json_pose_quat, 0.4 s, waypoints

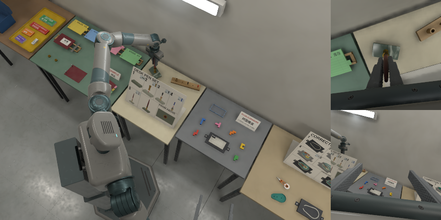R 457 -367 496, 58 81 -7, 81 -57 12, 128. L 500 679 133, 0 0 -100, 48 -88 0, 14. Base. Camera 175 -392 1738, 16 39 -91, 95 -32 2
{"right": {"position": [0.457, -0.367, 0.496], "rotation": [0.274, -0.631, -0.371, -0.623], "gripper": 0.128}, "left": {"position": [0.500, 0.679, 0.133], "rotation": [0.002, -0.968, -0.249, -0.003], "gripper": 0.014}, "base": [0.000, 0.000, 0.000]}

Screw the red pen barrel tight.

{"right": {"position": [0.457, -0.368, 0.496], "rotation": [0.274, -0.631, -0.370, -0.624]}, "left": {"position": [0.500, 0.678, 0.133], "rotation": [0.000, -0.819, -0.573, 0.000], "gripper": 0.028}}
